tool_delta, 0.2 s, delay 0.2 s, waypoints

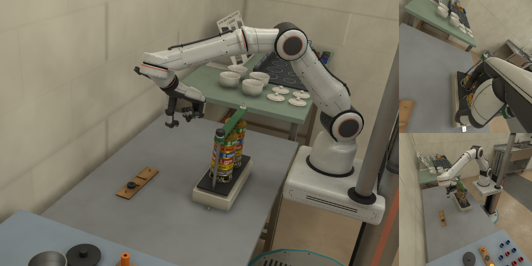R 6 693 1420, 6 100 4, 73 -7 68, 20, tips 24 37 154, 24 95 156, 9 62 105, -14 57 94, -30 55 85. Base. Camera 1688, 4 45 89, 100 -9 0

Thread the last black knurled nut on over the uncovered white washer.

R534446546501505443501t499500500i500500500m500500501r500500500l501500500 B501500500
